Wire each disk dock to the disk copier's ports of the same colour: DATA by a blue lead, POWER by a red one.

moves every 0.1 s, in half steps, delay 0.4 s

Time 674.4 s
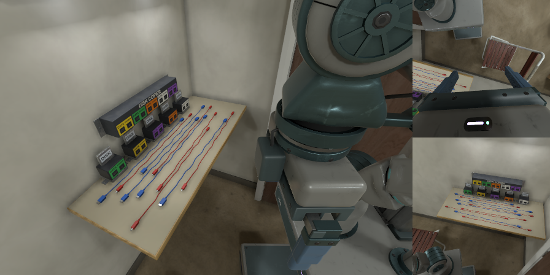C539 R525564284500600500498500400110e606534268

hold
R500504500
R500514500e500514500
R500528500e500530500
R500540500e500540500
R500548500e502542499
R501548502e502542499
R501544502e500540500
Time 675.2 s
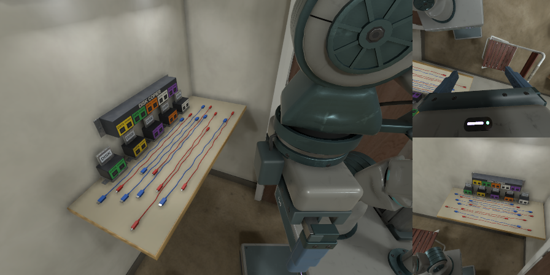C539 R525568284500600500498500400110e606537268

R498540501e500540500
R498538501e498540501
R500540500e500542500
R500540500e500542500
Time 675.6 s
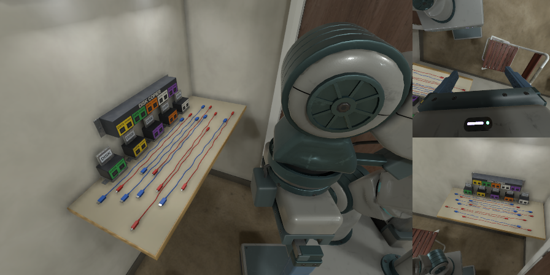C539 R525578284500600500498500400110e606547267

R500540500e500540500
R500540500e500540500
R500538500e500540500
R500534500e498538501
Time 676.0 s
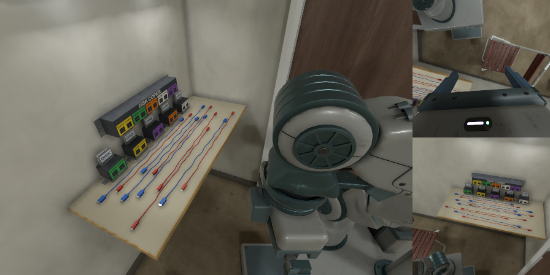C539 R525587284500600500498500400110e606556267

R500524503e497534503
R500512503e497520503
R500502500
hold
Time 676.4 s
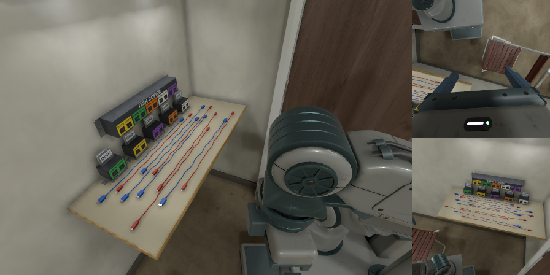C539 R525596284500600500498500400110e606564267

hold
hold
hold
Re493512483
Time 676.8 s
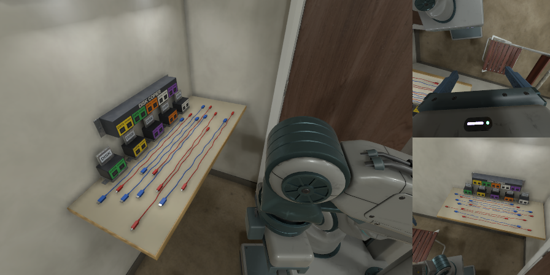C539 R525597284500600500498500400110e606567268

Re481528466
Re477534462
hold
hold
hold
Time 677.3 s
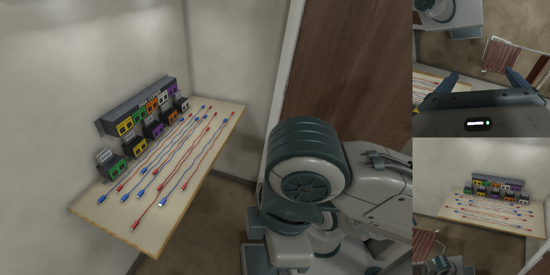C539 R525597284500600500498500400110e604570264

B502500496
B507500487
B513500474
B520499460
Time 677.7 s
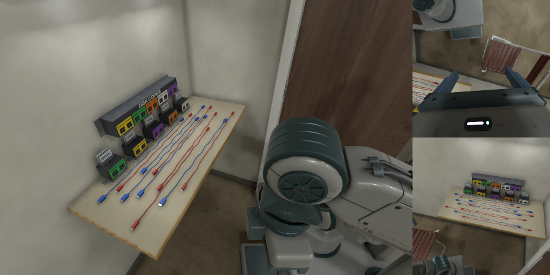C539 R525597284500600500498500400110e602572262

R497500503 B526499449
B531498441
B534498434
B537497428
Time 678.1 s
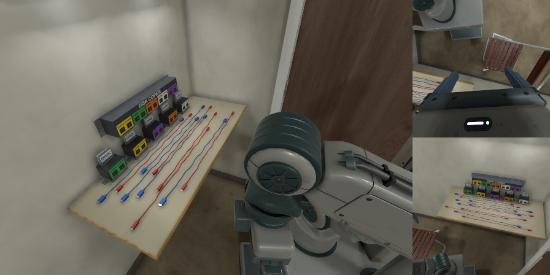C539 R517597290499600500491500400110e592572262

B539497426
B540497425
B539497426
B537497429
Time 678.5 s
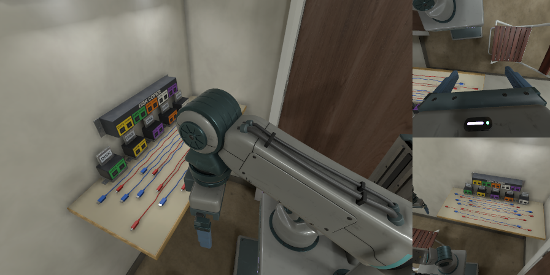C539 R495597309500600500471500404110e564572267

B534498435
R502500501 B530498444
B526498452
B520499462
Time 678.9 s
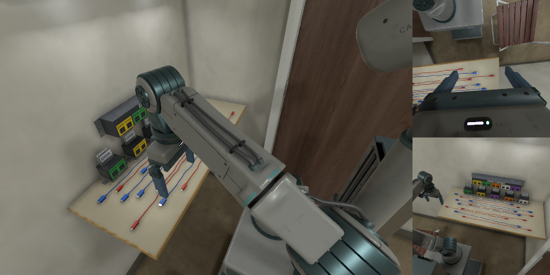C539 R476597336500600500450500413110e533572279

B514499475
B507499487
R501500496
hold
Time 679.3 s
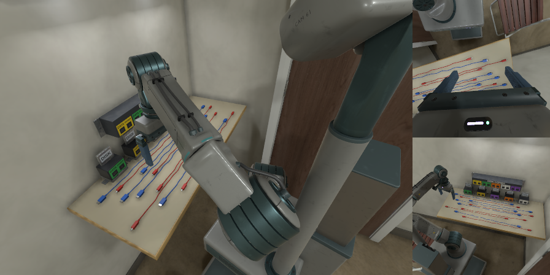C539 R466597357500600500438500422110e514572292

hold
hold
R501502514502498502500e517486507 B500500500
R505504531505496505500e530472515
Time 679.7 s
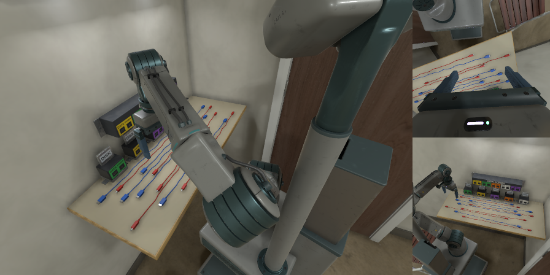C539 R465597359500600500436500423110e512572293

R510508559508492512500
R512512581511490516500
R512514594515488519500e506478523
R513514596515488519500e503476527
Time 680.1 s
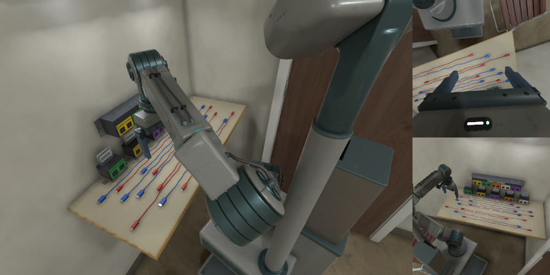C539 R466598362498600502437500422110e515569295

R515514598515488519500e504472533
R515514598515488521500e507468540
R515514598513488521500e512464547
R515514598513488521500e515460555
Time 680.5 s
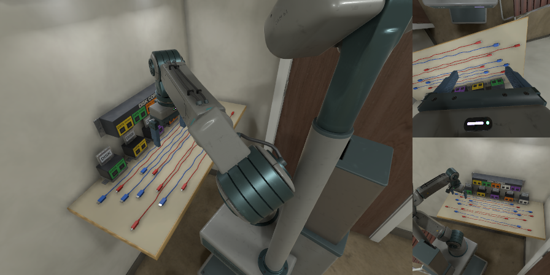C539 R468600381484598510444499417110e518563300

R515514598513488521500e518458560
R514514594513488521500e523460565
R511520577509492518500e522468561
R508524556506494513500e518476548
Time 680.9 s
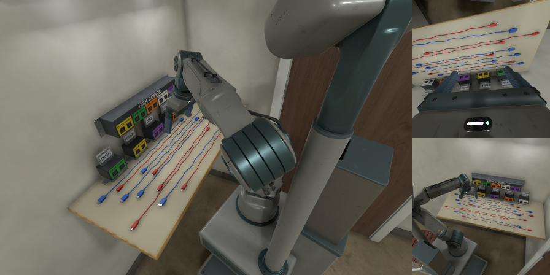C539 R471604403468593516452499412110e520555311

R505516529505496507500
R503508509
hold
hold
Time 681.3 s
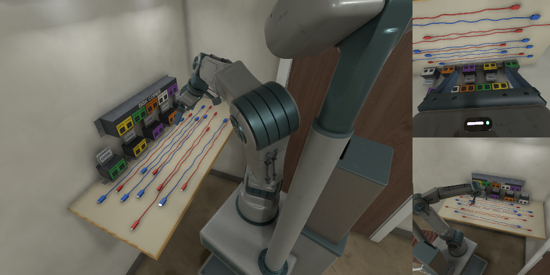C539 R473608419455587519459499409110e525548324

R500500502
hold
hold
hold
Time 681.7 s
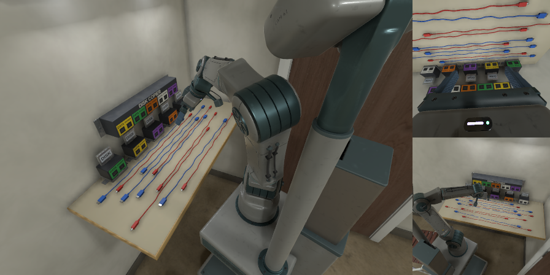C539 R474609420454587520459500409110e525547325

Re510496502
Re529490509
Re542488516
R500500500e546488518
Re542490518
Re540490517
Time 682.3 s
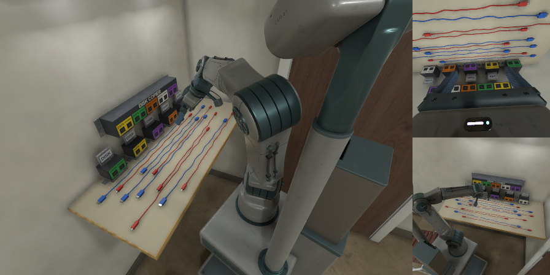C539 R474609421454587520459500409110e528546326

Re537492519
Re535494518
Re531494518
Re531494518
